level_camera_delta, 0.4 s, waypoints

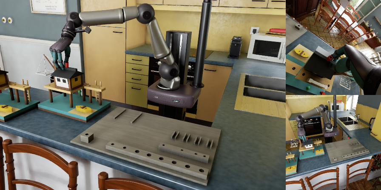R -367 280 1061, -1 100 -1, -42 -2 -91, 6, tips 14 37 124, 24 58 126, 6 59 125, -10 43 56, -22 42 51. Base. Camera 496, 1 36 93, 100 -3 0

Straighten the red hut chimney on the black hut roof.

R501510504502500499494t502520493i498488496m499491496r500500500l501499501 B500500500
